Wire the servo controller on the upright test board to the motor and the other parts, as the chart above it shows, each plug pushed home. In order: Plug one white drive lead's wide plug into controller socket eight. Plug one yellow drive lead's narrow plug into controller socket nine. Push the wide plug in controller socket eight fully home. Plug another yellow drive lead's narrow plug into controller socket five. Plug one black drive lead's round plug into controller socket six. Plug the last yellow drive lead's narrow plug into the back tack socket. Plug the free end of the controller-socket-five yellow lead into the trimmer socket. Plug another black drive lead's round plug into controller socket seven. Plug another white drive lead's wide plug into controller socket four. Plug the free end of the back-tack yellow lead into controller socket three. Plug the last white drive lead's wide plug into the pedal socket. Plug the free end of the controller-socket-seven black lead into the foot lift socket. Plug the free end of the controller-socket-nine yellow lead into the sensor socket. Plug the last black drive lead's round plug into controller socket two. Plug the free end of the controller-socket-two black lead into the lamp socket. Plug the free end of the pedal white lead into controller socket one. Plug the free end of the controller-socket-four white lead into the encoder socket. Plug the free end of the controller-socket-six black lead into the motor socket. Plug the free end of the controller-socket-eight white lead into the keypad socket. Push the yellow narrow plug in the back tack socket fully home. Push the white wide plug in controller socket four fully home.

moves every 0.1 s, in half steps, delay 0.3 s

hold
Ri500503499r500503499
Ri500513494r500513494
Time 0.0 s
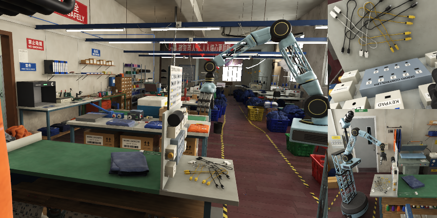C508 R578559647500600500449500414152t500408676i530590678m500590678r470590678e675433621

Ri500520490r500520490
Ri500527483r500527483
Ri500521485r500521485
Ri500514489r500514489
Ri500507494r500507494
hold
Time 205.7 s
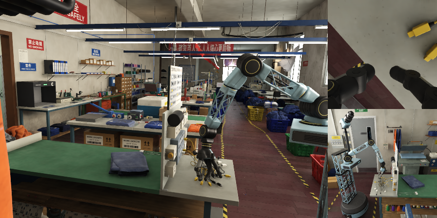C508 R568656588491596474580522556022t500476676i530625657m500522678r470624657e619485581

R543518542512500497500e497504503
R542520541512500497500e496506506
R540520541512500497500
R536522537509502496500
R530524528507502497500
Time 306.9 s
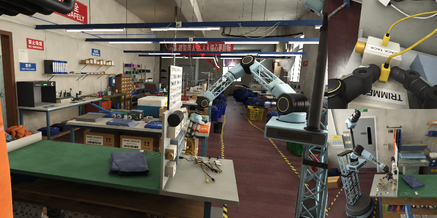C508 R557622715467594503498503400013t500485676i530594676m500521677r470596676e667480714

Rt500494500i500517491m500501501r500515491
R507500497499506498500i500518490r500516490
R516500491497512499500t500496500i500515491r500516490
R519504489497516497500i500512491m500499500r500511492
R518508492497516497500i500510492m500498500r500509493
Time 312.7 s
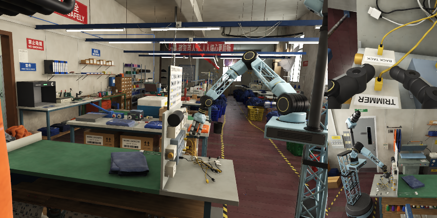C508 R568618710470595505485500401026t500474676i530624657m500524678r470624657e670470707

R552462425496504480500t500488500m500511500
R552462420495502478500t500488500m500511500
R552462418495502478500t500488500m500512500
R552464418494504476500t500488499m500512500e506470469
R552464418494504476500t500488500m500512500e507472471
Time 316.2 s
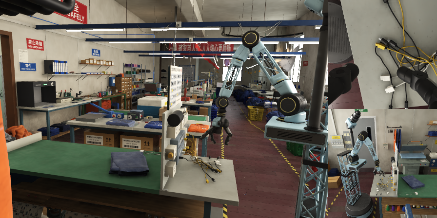C508 R603621652497600491414502552052t500454676i530624657m500530678r470624657e646443662

R489544500505576496500t500512500
R487546499504578494500m500499500
R484548498504580494500t500504499i500498502m500491498r500498502
R486548502502580495500t500501500i500501500m500499500r500501500
R486548502500580496500t500503500
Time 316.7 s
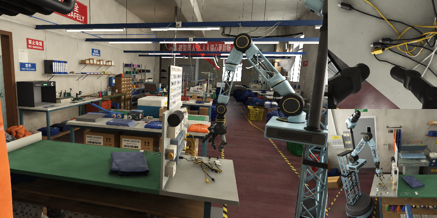C508 R599632652497600496467503594028t500471676i530624657m500522678r470624657e628450652

R486548502500580496500t500504499i500499501m500497499r500499500
R487548499499580494500t500510497i500495504m500486495r500496504
R487548499498578496500t500501500i500501499m500502500r500501499
R489548500497574497500t500500501i500504496m500507502r500504496
R491546504497560497500i500505496r500503497
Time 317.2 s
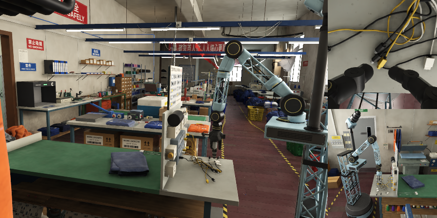C508 R596645653500600497542503591015t500476675i530622660m500515676r470621660e614462647

R492546501497542499500i500505496
R495544498500524500500i500503497
R500540500i500501499
R500530500i500502498
R500520500
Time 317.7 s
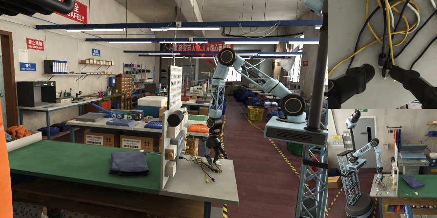C508 R593658653501600495580503560022t500476676i530624658m500521678r470624657e606474653

R500510500
hold
R500500500
hold
R502500499
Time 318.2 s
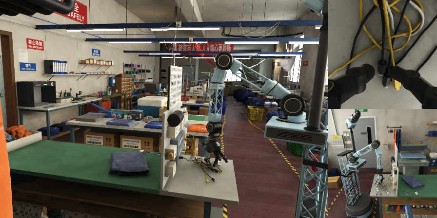C508 R593663653500600495580503560022t500476676i530623659m500521678r470624657e604479655

R501502497498488501500
R502504495498474501500
R502506495498476501500
R501508497500488500500
R500510500
R500512500
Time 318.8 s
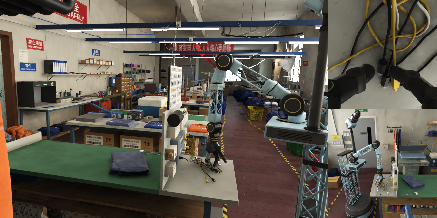C508 R593664652501600494572504569022t500476676i530623659m500521678r470624657e604479656

R500512500
R500510500
R500510500
R500510500
R501508502
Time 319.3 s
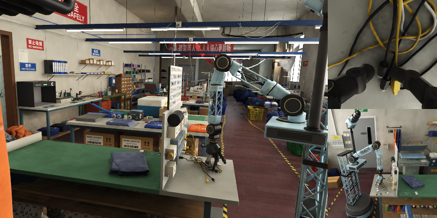C508 R593667652501600494570503571022t500476676i530623659m500521678r470624657e603482657

R501506502
R500504500
R500504500
hold
hold
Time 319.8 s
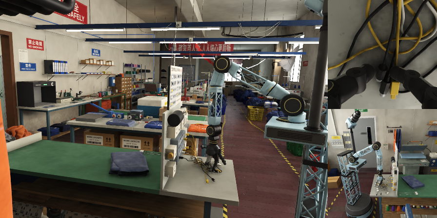C508 R593669652501600494571503571022t500476676i530623659m500521678r470624657e602484658

R500500500m500501501
hold
hold
hold
hold
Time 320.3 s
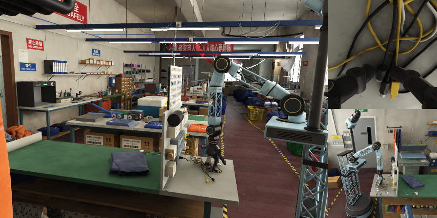C508 R593669652501600495571503571022t500476676i530623659m500521678r470624657e602484658

hold
R500504500
R500506500t500501500i500502498m500499500
Rt500505500m500495500
hold
Rt500505500
Rt500505500m500496500
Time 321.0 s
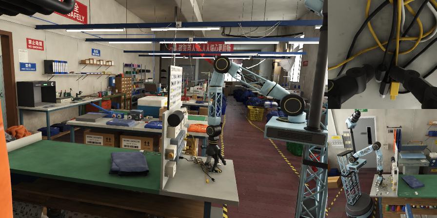C508 R593669652501600495571503571021t500476676i530623659m500521678r470624657e601484658

Rt500499500m500495500
Rt500503499i500502498m500495499
Rt500508497i500499501m500488495r500494505
Rt500513495i500495504m500481492r500493506
Rt500513495i500492506m500481492r500492506
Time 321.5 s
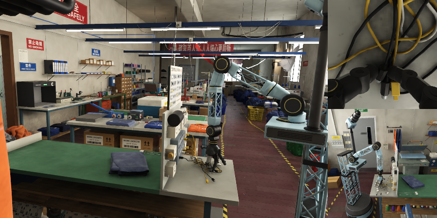C508 R593669652501600495571503571014t500480676i530622659m500517678r470624657e601484658

Ri500491507r500492506
Ri500492506r500492506
R501500497i500492505r500492505
R501494497r500492505
R502486499i500495503r500492505
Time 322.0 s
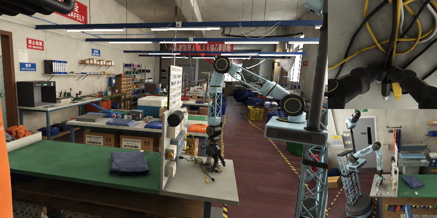C508 R593669652501600495571503571010t500482675i530615665m500516677r470615664e601485658

R500476500i500493504r500492505
R500468500i500493504r500492504
R500460500
R500460500i500497502r500495502
R500472500
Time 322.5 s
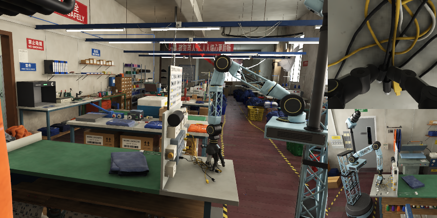C508 R593666652501600494571503571010t500482675i530603673m500516677r470602673e603480656

hold
Ri500500499r500498501
hold
hold
Ri500496501
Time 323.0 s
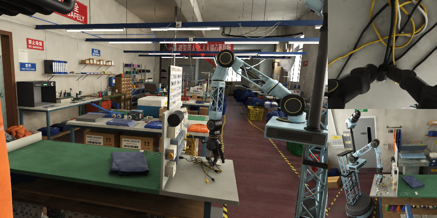C508 R593659652501600494571503571010t500482675i530599675m500516677r470596676e606475653

R500498500
R500488500
R500474500
R500454500
R501440502
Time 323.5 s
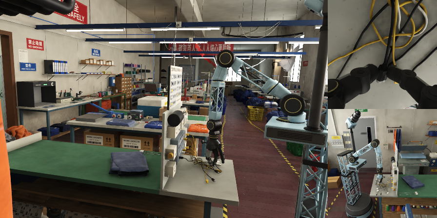C508 R593659652501600494571503571010t500482675i530596675m500516677r470595676e606475653

R504436505500498500500
R510444513499496498500
R523464533498494496500
R537486554499490494500
R544500570500488491500
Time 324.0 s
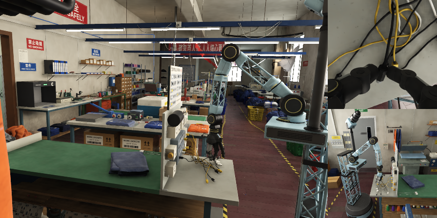C508 R594647652500600495570504571010t500482675i530595676m500516677r470595676e612463647

R547504571500488491500
R547506573500488491500
R547508571501488493500
R540520561501490493500
R530534544502492495500
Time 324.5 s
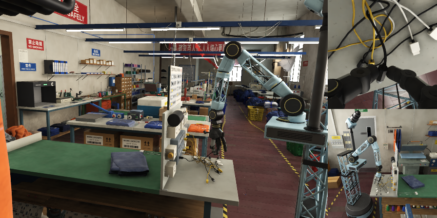C508 R604642668507600494563500578010t500482675i530595676m500515677r470595676e618461654

R517550523
R506560508
R501550502
R499534498500500500500
R499516498
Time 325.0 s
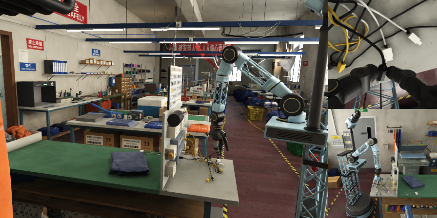C508 R612651680512599496557497582010t500482675i530595676m500515677r470595676e614471663

hold
hold
hold
hold
hold
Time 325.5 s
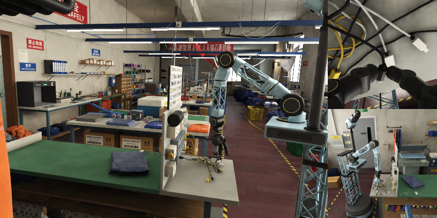C508 R612658680512599496557497582010t500482675i530595676m500515677r470595676e612475666

hold
hold
R508510503501496497500t500514494i500501500m500479491r500501500
R516520506501492493500t500521490m500470484
R518528507500492491500t500522490m500468484
R518530507501492493500i500499501r500499500
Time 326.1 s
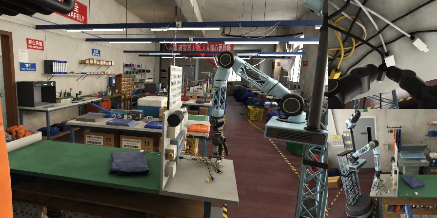C508 R612658680512599496557497582010t500482675i530595676m500515677r470595676e611475665

R515528504m500469484
R507522501501498497500
R502514499
R498508501t500517493m500476489
R500506500t500506498m500491497
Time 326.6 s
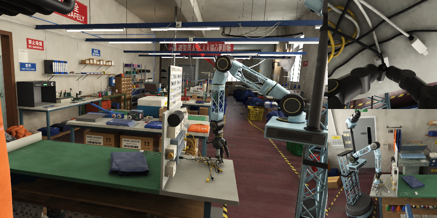C508 R617665682517598497551493586009t500483675i530595676m500515677r470595676e606483665

R500506500t500499500m500500501
R500508500m500501500
R502508499t500499500
R502506499
hold
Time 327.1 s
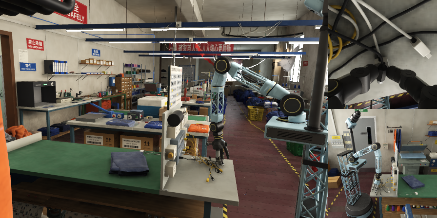C508 R616667682518598498551493586011t500482676i530595676m500516678r470595676e605484665

Rt500503499i500529481m500495499r500530481
Rt500512496i500524485m500482493r500525485
Rt500520491i500511493m500471486r500510494
Rt500522490i500492505m500468483r500494504
Ri500492505m500468483r500492506
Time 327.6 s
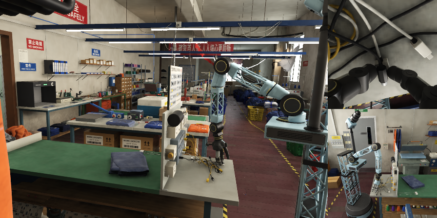C508 R616668682518598498551493586014t500480676i530602673m500517678r470602673e605485665

Ri500492505r500492505
Ri500492505r500492505
R500494500i500492504r500492505
R500488500i500492504r500492504
R501476502i500493504
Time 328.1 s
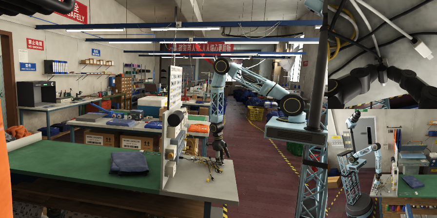C508 R616668682518598498551493586010t500482675i530607670m500515677r470608670e605485665

R501470502
R500478500i500496502r500496502
hold
hold
hold
